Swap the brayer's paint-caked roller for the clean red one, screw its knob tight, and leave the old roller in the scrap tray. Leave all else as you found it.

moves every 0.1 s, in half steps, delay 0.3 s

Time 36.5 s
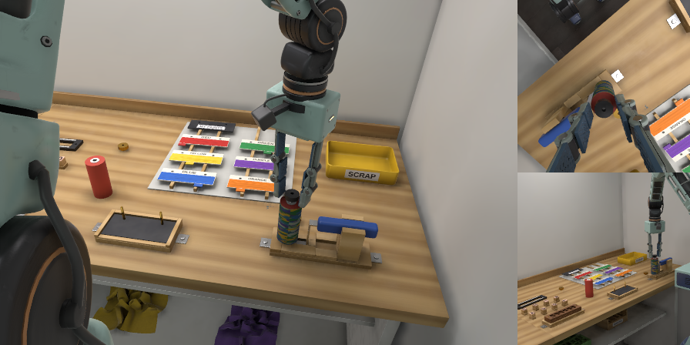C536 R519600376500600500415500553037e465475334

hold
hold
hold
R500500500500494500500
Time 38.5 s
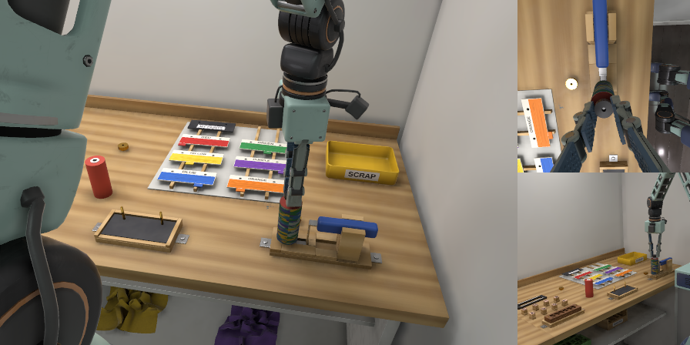C536 R519599376500600500528500404024e483470322

R500500500498392500500
R500500500498392500500
R500500500500392500500
R500498500500392500500
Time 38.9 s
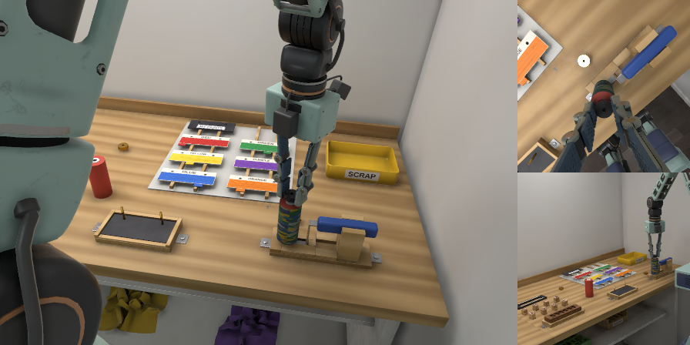C536 R519599376500600500589500455024e488470319

R500500498500390500500
R500500500500392500500
R500500500498394500500
R500500500498392500500e534506483
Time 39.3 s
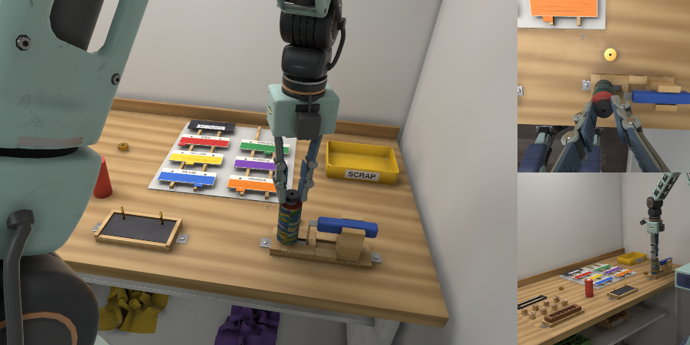C536 R519599376500600500593500536024e493471316

R500500498500390502500
R500498498500392502500
R500498498500392500500
R500500500498392500500
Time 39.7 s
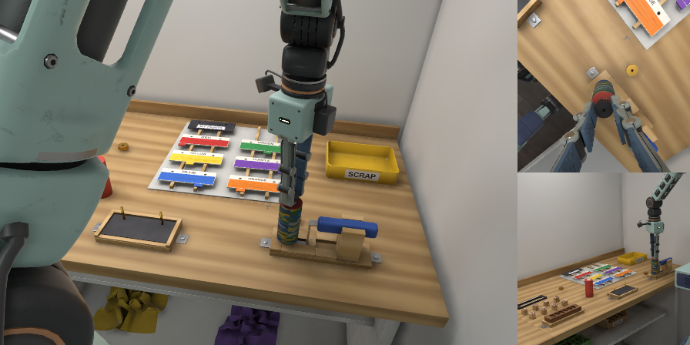C536 R519599376501600500537500593024e500472313

R500500500498392500500
R500500498500394500500
R500498498500402500500
R500498500500420500500
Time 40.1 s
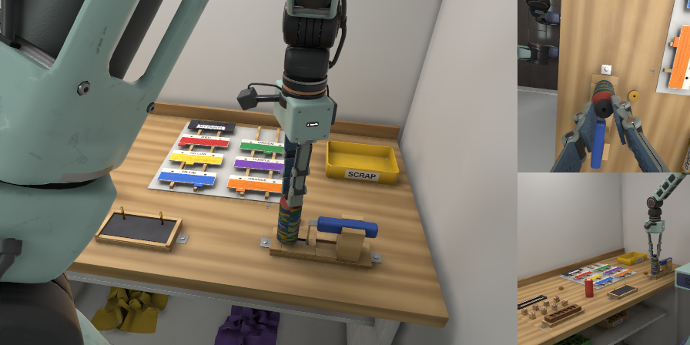C536 R519599376500600500458500591024e506474309

R500492502500452500500
R500486500
hold
hold
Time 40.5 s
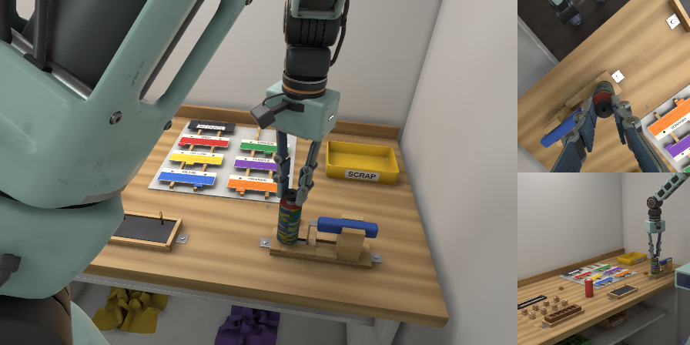C536 R519599376500600500411500545024e511476306

hold
hold
R496482503
R489466508500498500500
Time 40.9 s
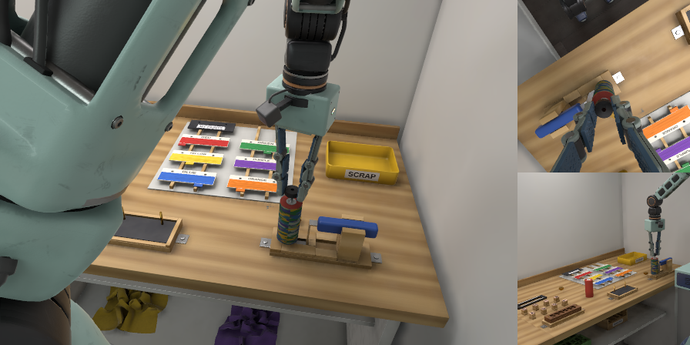C536 R519597376500600500409500542024e510475306

R465472527500494500500
R442490547500490500500
R424504559498486500500
R420516562500486500500
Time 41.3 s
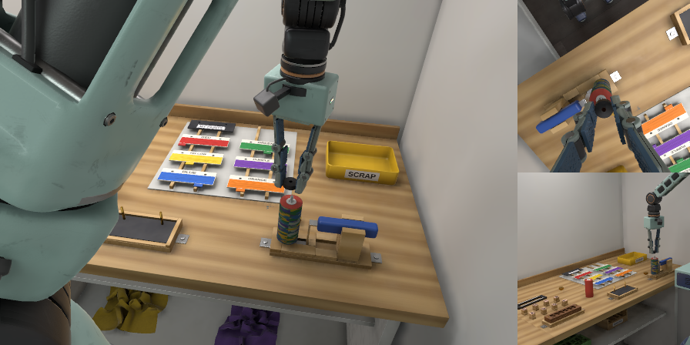C536 R516592378500600500409500541024e508474306

R435546552502490500500
R458578532502494502500
R480598517502496502500
R495604505
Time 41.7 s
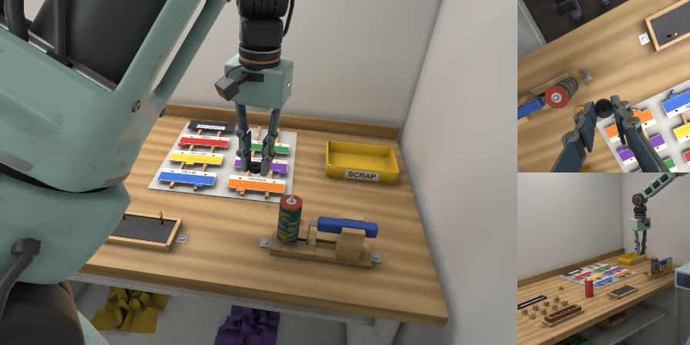C536 R500597391501600499405501532024e506479319

R500596498
R502582498
R500556500
R500534500
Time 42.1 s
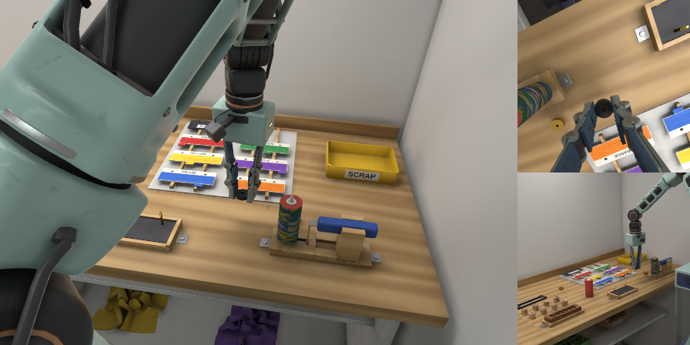C536 R497619393500600500405500530024e509489330

R502522498
R502518500
R500510500
hold
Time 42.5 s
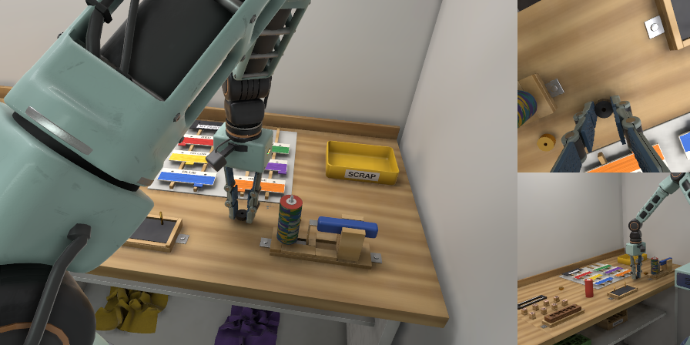C536 R497628393500600500405500530024e510495334

hold
R500502500498500500521
hold
hold
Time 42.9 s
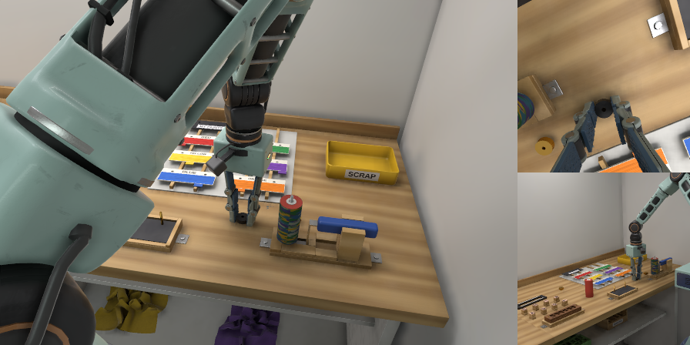C536 R498629393500600500405500530024e510495335

hold
hold
hold
hold
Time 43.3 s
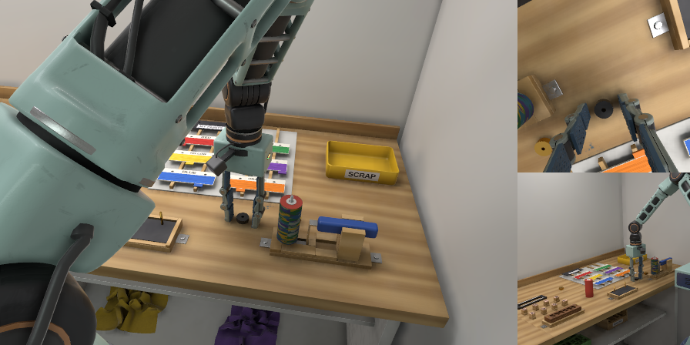C536 R498630393500600500405500530046e510495335

hold
R500480500
R500456500502506500517
R500438500502534500500
R500430500504566499500
R500428500504588499500
R498428500506598499500
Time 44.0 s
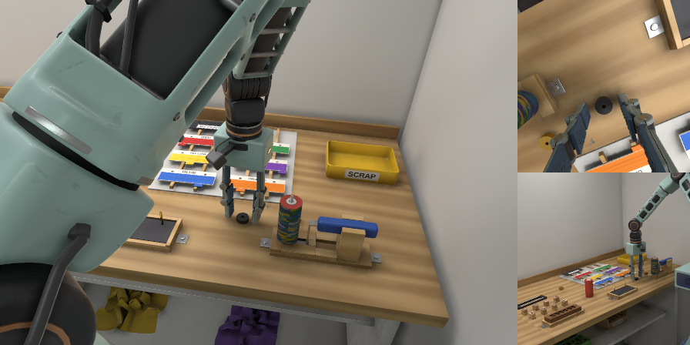C536 R498623393500600501406500535049e508490331

R500430500506600501500
R500430500508602501500
R506440497508600503500
R511450492511600505500
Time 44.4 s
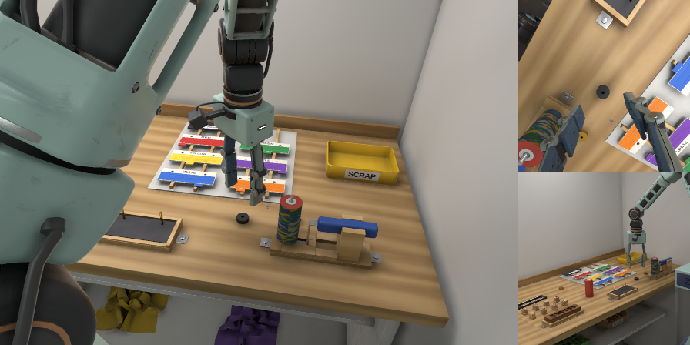C536 R497607393502600504449497586063e497477324

R520464485515600504500
R523476479517598504500
R529488474519596505500
R535496473521594507500
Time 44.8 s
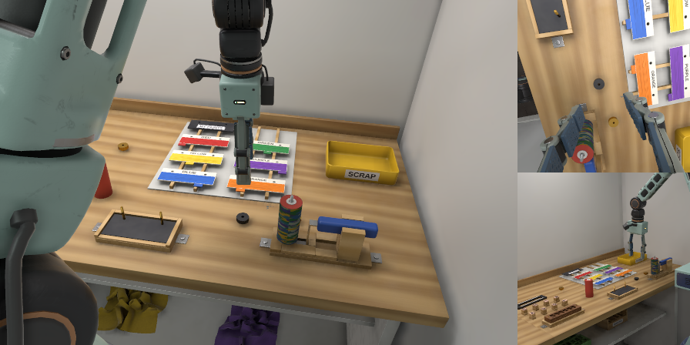C536 R499595392505599510524489596062e486468317

R536500471524594511500
R538504468526592512500
R538504468526590514500
R536504469527588516500
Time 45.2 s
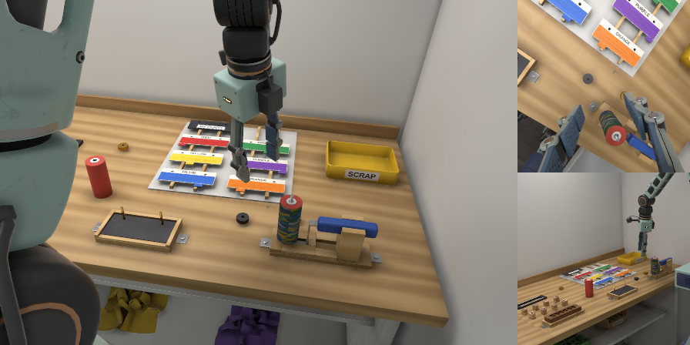C536 R506592386512597520583480552062e480464310

R534504471527582516500
R529504476525570517500
R523502481518552514500
R516500486511534508500
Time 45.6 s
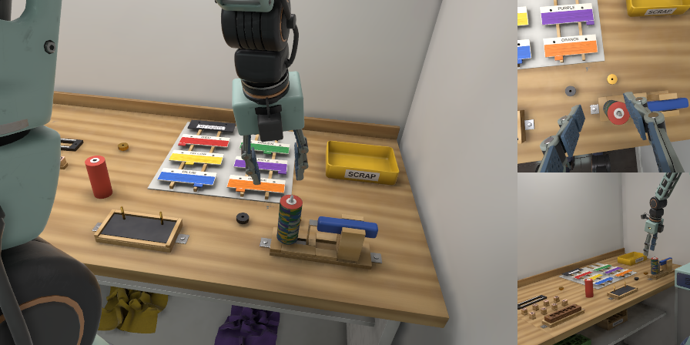C536 R514593379517594530598487484062e476461306

R507500495507516503500
hold
R500502500498500500500
hold
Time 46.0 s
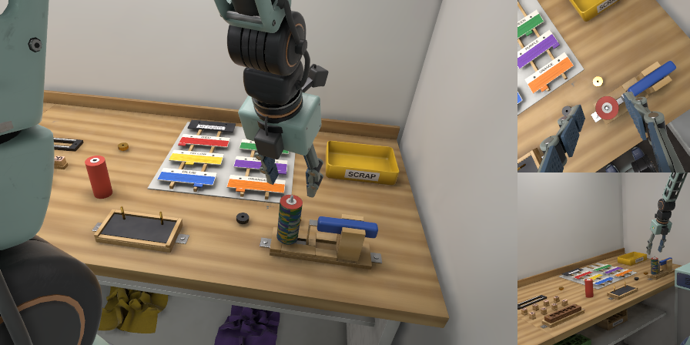C536 R519593375521591535586500450063e476461304

R500500500500500500500
hold
hold
R500516500502500498500
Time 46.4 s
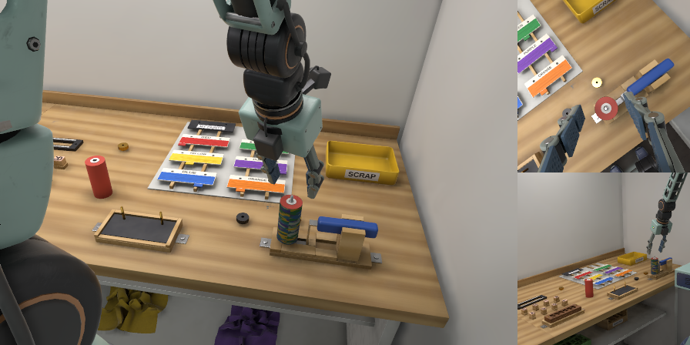C536 R519594375521591535586500449063e476461304

R500534500504500497500
R500546502506500497500
R502552502508500497500
R502544500507500495500
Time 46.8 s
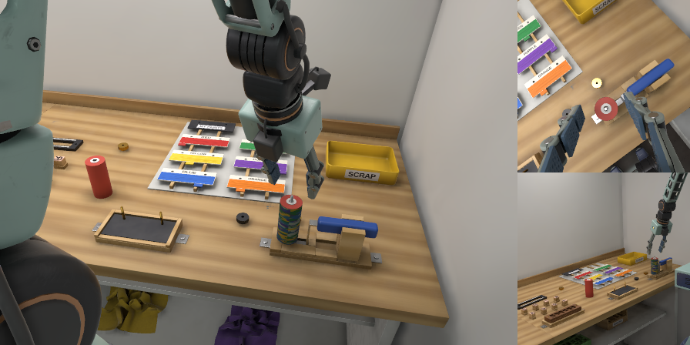C536 R519596375522591536586499449062e477462307

R502532500506500497500
R498516500
hold
hold
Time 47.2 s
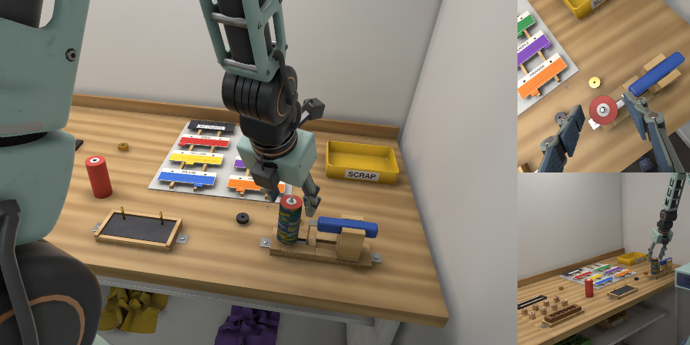C536 R519606376524588540586500449063e482466314

R500500500500500498466
hold
R500500500500500500500
R500500500
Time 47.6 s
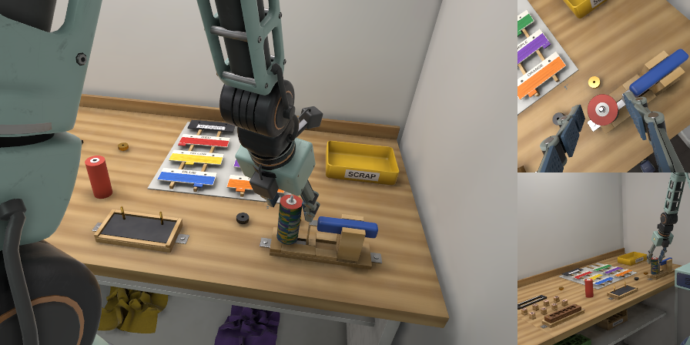C536 R519607376524588541586500449062e482466315

hold
hold
hold
hold
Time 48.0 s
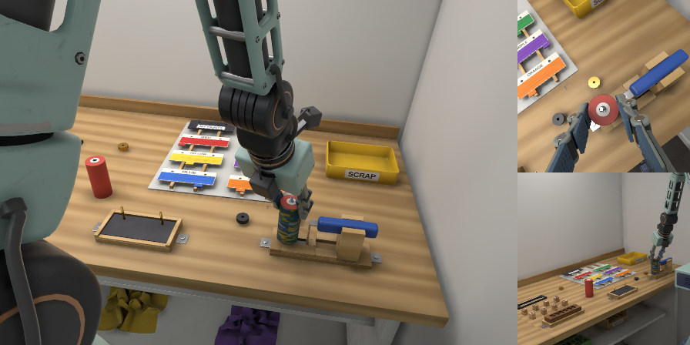C536 R519607376525588541586500449039e482466315

R500480500
R500458500
R500438500
R500428500
